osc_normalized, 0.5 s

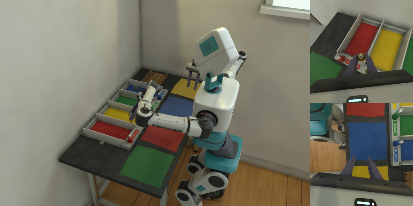R 272 -343 970, 5 26 -97, 98 -18 0, 46. L 536 118 948, 46 30 -84, 55 -84 0, 29. Base. Camera -115 1294 2058, 31 -74 -60, -92 -39 1

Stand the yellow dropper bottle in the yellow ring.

[0.000, 0.000, 0.000, 0.000, 0.000, 0.000, 0.28, -0.247, -0.306, -0.179, 0.000, 0.000, 0.000, 0.60, 0.000, 0.000, 0.000]
